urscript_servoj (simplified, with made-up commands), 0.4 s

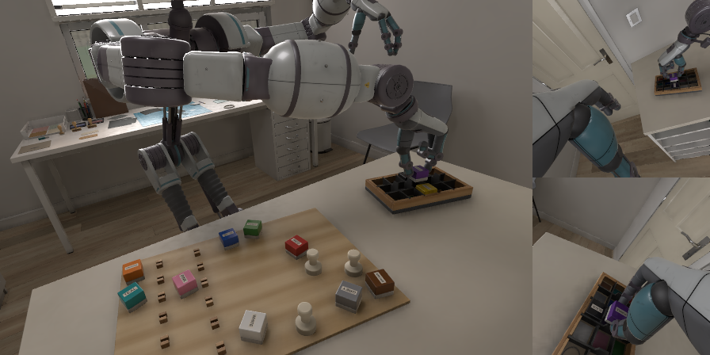R joints 119 15 -101 75 90 -41 5, 846 165 76, 2 2 -100, 55 83 2, 16, tips 21 33 153, 23 83 155, 9 55 81. L joints 84 89 -30 128 82 -82 39, 564 423 323, 0 0 -100, -100 0 0, 119, tips 22 14 152, 30 -130 154, 6 -130 154. Torso joints 422. Camera 1090 -558 425, -67 59 -44, 70 71 -10
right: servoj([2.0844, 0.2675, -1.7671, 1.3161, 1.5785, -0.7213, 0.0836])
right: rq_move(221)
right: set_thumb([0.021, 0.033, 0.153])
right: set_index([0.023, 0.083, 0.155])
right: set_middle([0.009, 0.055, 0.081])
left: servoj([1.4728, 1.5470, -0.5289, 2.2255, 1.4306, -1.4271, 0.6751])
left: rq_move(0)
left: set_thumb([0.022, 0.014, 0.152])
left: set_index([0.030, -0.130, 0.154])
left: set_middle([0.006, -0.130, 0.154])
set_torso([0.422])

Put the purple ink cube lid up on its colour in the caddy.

right: servoj([2.0733, 0.2657, -1.7692, 1.3128, 1.5684, -0.7136, 0.0853])
right: rq_move(254)
right: set_thumb([0.021, 0.039, 0.152])
right: set_index([0.024, 0.078, 0.154])
right: set_middle([0.009, 0.055, 0.080])
